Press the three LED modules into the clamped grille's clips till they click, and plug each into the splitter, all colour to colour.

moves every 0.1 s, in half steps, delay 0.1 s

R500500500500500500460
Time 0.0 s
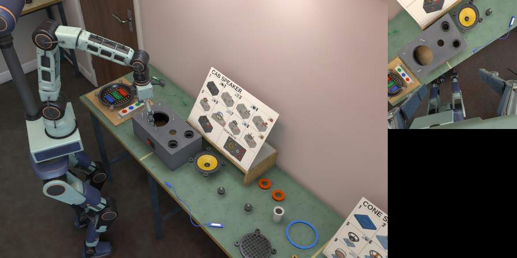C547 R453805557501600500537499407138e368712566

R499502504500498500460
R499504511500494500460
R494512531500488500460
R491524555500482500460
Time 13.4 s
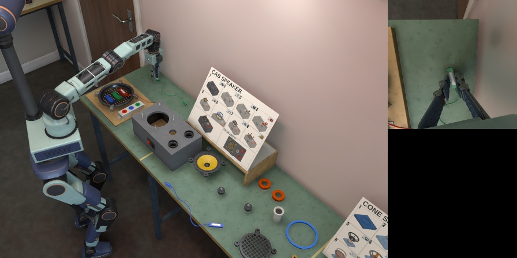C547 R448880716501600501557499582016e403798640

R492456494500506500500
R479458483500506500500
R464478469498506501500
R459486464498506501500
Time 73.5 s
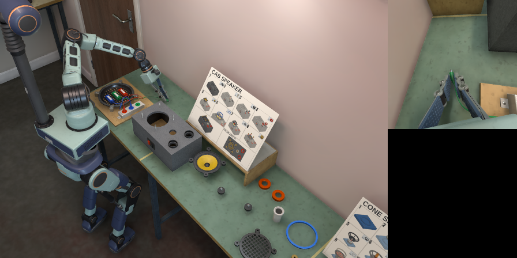C547 R463880670547585476453500412012e353785664

hold
hold
hold
R500490500501498504500
R500478500503498510500
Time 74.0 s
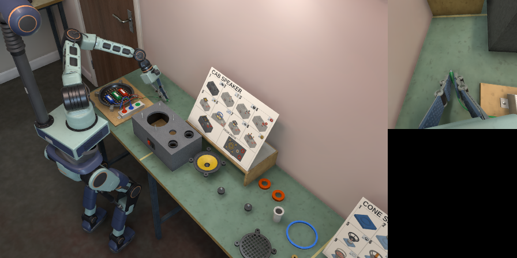C547 R463880670547585476453500411011e353785664

R500464500506496521500
R498458501507492531500
R496460499509490537500
R494468500509492537500
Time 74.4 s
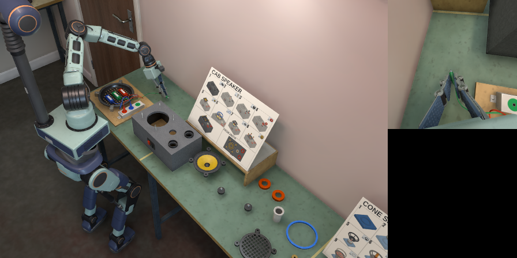C547 R463872670532593481458496409011e361772663

R491472498509492537500e573448479
R488476493509490537500e571458478
R482480488510490537500e568462476
R477480484511490538500
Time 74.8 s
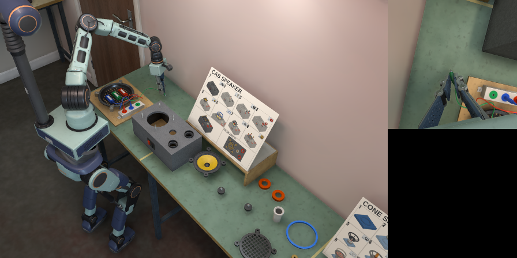C547 R461866669507599489466492406011e377760658

R470482482509490539500
R467484478509492537500
R462486476509492537500
R456486471509492537500
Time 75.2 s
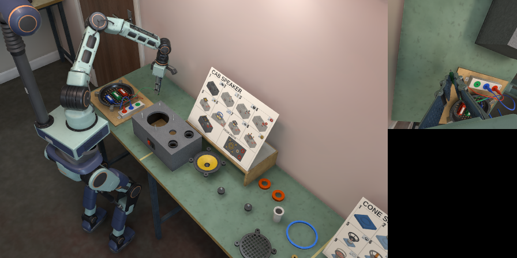C547 R454862664479598496476491403011e391753652

R453488468509490537500
R453488468509490539500e546504485
R458492470509490539500
R463496473509492539500
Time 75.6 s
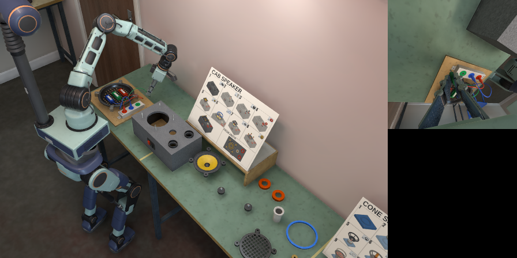C547 R444859657453588500485492401011e401751648

R469498478509492537500
R474502480509490537500
R477508484508490535500
R482512487507492533500
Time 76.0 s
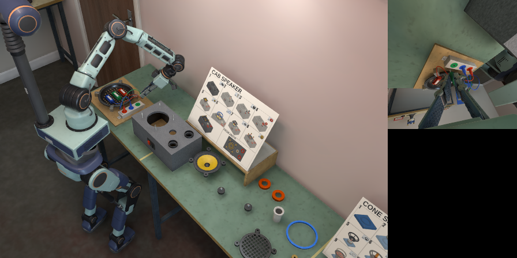C547 R437859652430572501494496400011e413757645

R482516488508494529500
R485522490507494523500
R490522493504496513500e520538505
R495518497
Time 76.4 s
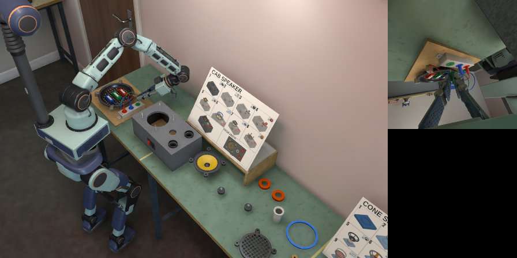C547 R434864650417556500500501400011e424767644

R496508499500500500500
hold
hold
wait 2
R500504500
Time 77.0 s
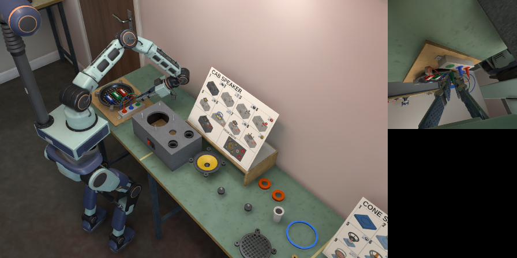C547 R433865650417556500500501400011e424770645

R498510501498498501500
R498514501
R500514500
R500514500
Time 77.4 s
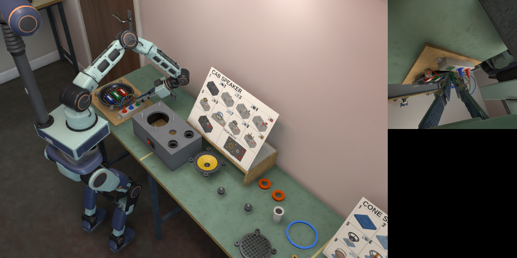C547 R433867650417556499501500400011e424771646

R500516500
R500518500
R500522500501500498500
R500526500
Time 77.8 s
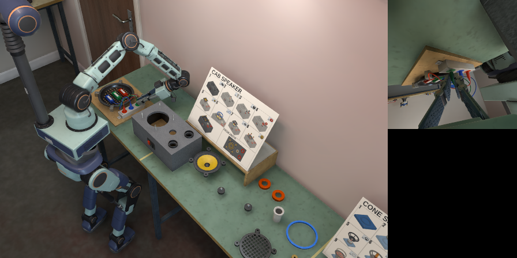C547 R433869650416555499501500400011e426773646

R500526500
R500524500
hold
hold
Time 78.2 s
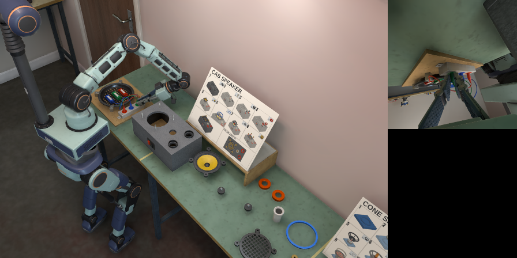C547 R433871650416554500501500400012e427775645

hold
R500512500
R500506500
R500502500
R500498500
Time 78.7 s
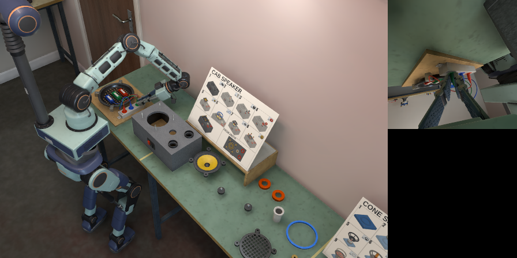C547 R433871650416555499501501400011e426775646

hold
hold
R500506500
R500512500
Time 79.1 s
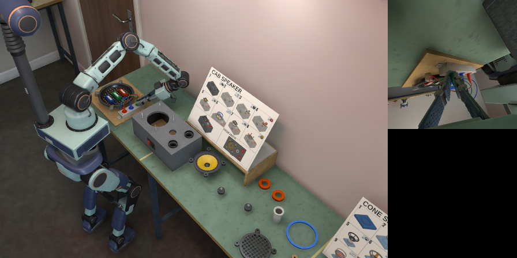C547 R433871650417556499501500400011e425774646

hold
R500512500499500498519
R500508500
R498500501
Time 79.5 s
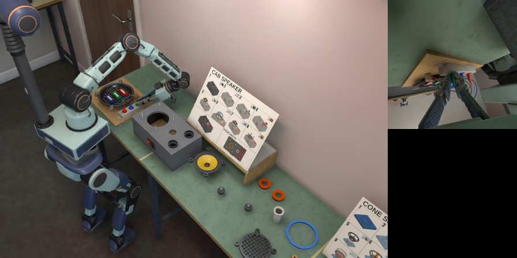C547 R433872650417555499501501400014e426775646

hold
hold
R500500500
hold
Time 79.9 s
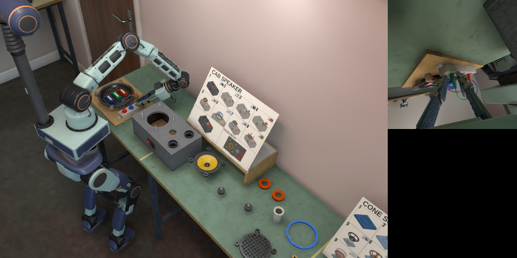C547 R433871650417556499501500400030e426774646

R502498499
R513488501
R527474501
R535456500e519482478
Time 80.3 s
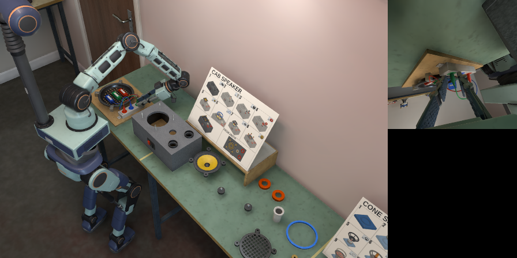C547 R434870650417556499501500400030e426774645

R535440500500500500530e520464467
R534424501e518450460
R527414501e510448462
R521420500e508454462
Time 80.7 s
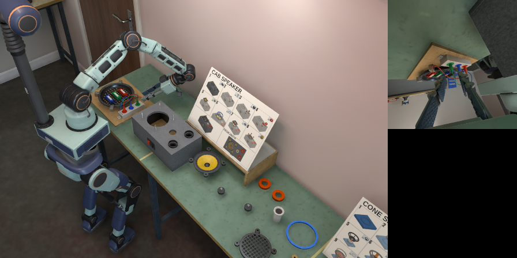C547 R441858650417556499501500400041e430766639

R515440500e508466469
R513458501e508478477
R506474500e506488484
R502490499e504496491
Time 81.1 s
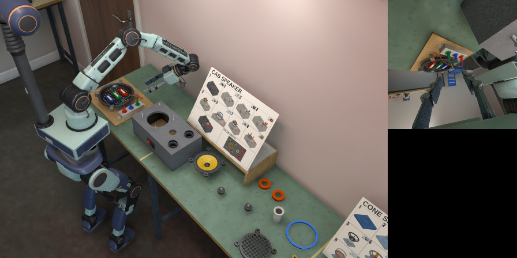C547 R445844650418557499501500400060e431758632

hold
R501500502
hold
hold
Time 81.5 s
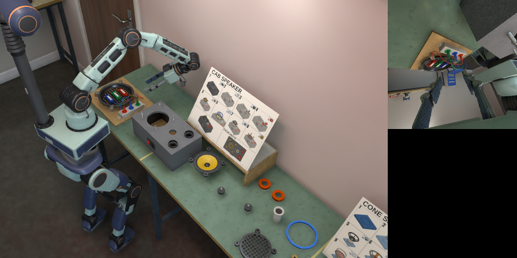C547 R446842650417556499501500400060e431757631

hold
hold
hold
hold
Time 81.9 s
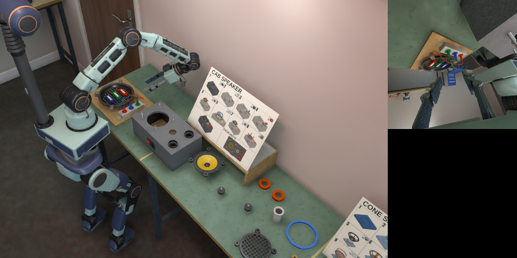C547 R446842650417556499501500400060e431757631

hold
hold
hold
hold
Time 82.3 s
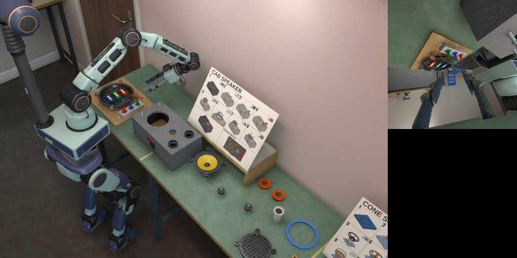C547 R446842650417556499501500400060e431757631

done
